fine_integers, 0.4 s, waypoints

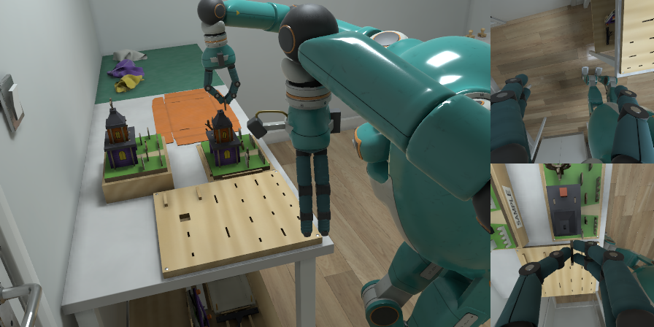R 492 -304 211, -4 1 -100, -97 -24 4, 0, tips 0 -9 145, 12 8 146, -12 7 146. L 329 308 273, 0 0 -100, 0 -100 0, 126, tips 0 75 145, 12 -74 147, -12 -74 147. Base. Camera 392 857 631, 4 -88 -48, -100 -1 -7
49246,-30393,21118,24591,-19225,-604,0,0,-905,14487,1152,794,14616,-1151,720,14644,32936,30762,27262,31393,0,49,12610,0,7514,14544,1152,-7405,14655,-1151,-7405,14655,0,0,0

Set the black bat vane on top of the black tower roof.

50869,-32978,21118,24439,-19287,-586,0,0,-97,14120,1152,237,14392,-1152,53,14357,32885,30855,27289,31417,6,-3,12610,0,7515,14544,1152,-7405,14655,-1151,-7405,14655,-15,-24,-1
